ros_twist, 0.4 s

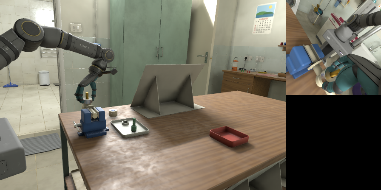R 458 92 117, 0 0 -100, -100 -7 0, 38, tips 14 14 104, 20 65 105, 5 65 106. Base. Camera 92 -649 350, 66 71 -25, 74 -68 4

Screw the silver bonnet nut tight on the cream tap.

twist: {linear: {x: 0.000, y: 0.000, z: 0.000}, angular: {x: 0.00, y: 0.00, z: 0.00}}
gripper: {position: 0.054}
thumb: {thumb_x: 0.001, thumb_y: -0.027, thumb_z: 0.000}
index: {index_x: 0.001, index_y: 0.026, index_z: 0.000}
middle: {middle_x: -0.002, middle_y: 0.029, middle_z: 0.001}
cmd_vel: {linear: {x: 0.000, y: 0.000}, angular: {z: 0.000}}
